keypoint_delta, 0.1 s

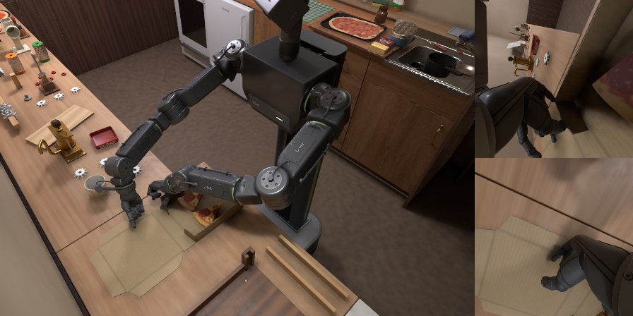R -355 939 585, 33 47 -82, -18 88 43, 20, tips 12 16 104, 13 62 106, 5 36 62, -8 34 56, -18 33 50. L -285 931 670, -37 86 -34, 67 0 -74, 25, tips 12 -13 104, 13 -65 105, 6 -36 62, -8 -34 56, -18 -33 50. Base. Camera 970, 0 73 69, 100 1 0

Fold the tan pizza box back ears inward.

R500502501500495497499503501t500500500i500509500m500500500l500500500 L523502513492499509508499492t501489499i501510499m500500498r500500498l500500498 B500500500
